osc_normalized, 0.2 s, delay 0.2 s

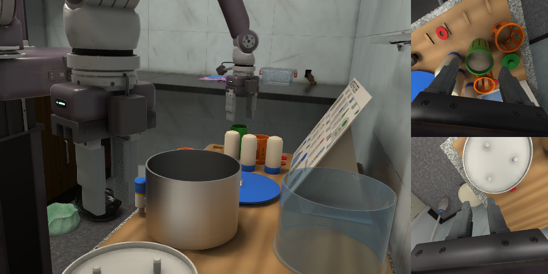R 434 -388 204, 0 0 -100, 39 92 0, 28. L 425 365 146, 0 0 -100, 59 80 0, 71. Base. Camera 636 -704 375, -28 92 -27, 95 30 4

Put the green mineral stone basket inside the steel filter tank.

[0.000, 0.000, 0.000, 0.000, 0.000, 0.000, 0.40, -0.002, 0.004, -0.147, 0.004, -0.011, -0.014, -0.50, 0.000, 0.000, 0.000]
